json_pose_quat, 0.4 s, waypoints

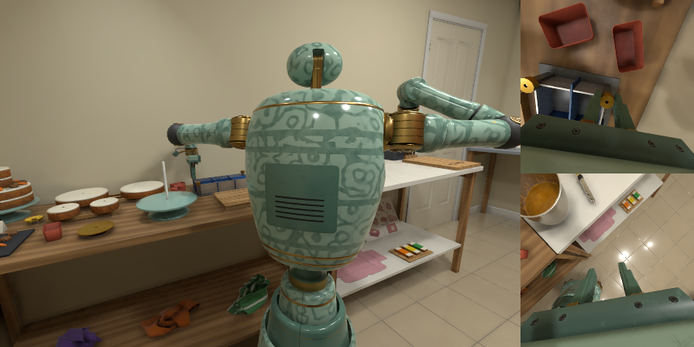R 409 -293 1110, 40 2 -91, 25 -96 9, 40. L 369 689 922, -1 0 -100, 72 70 -1, 22. Base. Camera -697 -114 1222, 91 35 -22, 35 -93 -3
{"right": {"position": [0.409, -0.293, 1.110], "rotation": [0.020, 0.969, 0.132, 0.206], "gripper": 0.040}, "left": {"position": [0.369, 0.689, 0.922], "rotation": [0.007, -0.388, -0.922, 0.002], "gripper": 0.022}, "base": [0.000, 0.000, 0.000]}

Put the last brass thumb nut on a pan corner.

{"left": {"position": [0.371, 0.688, 0.920], "rotation": [0.005, -0.718, -0.696, 0.004], "gripper": 0.000}}
